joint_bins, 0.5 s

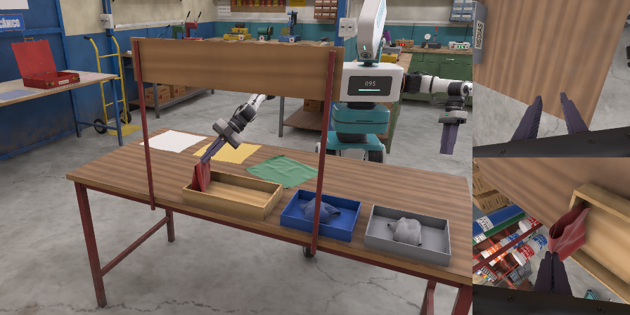R joints 91 59 -101 47 52 -48 -164, 634 -748 945, 46 -65 -60, 30 75 -59, 3. L joints 92 63 -84 116 83 -80 -36, 487 250 942, 32 -12 -94, -95 -2 -32, 38. Torso joints 314. Base. Camera 1974 -534 1523, -92 -6 -39, -6 100 0

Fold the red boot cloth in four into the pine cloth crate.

128 128 128 126 129 129 126 0 128 128 128 128 128 128 128 76 128 128 128 128
